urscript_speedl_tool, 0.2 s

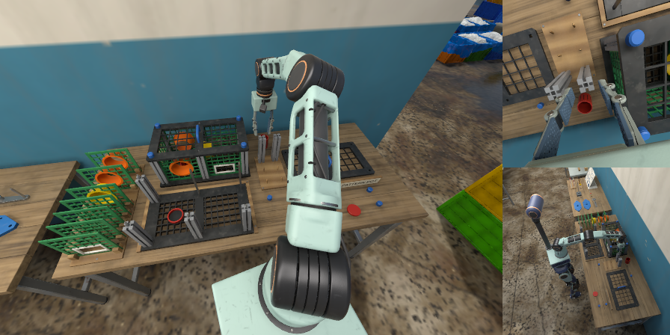R 52 592 722, 0 100 -1, -99 0 -17, 50. Base. Head -20 50. Camera 817, 0 77 64, 100 0 0

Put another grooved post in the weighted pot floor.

speedl(in_tool([-0.002, -0.009, 0.025, 0.00, 0.00, 0.00]), a=5)
rq_move(162)
set_base([0.000, 0.000, 0.00])
set_head([0.00, 0.00])
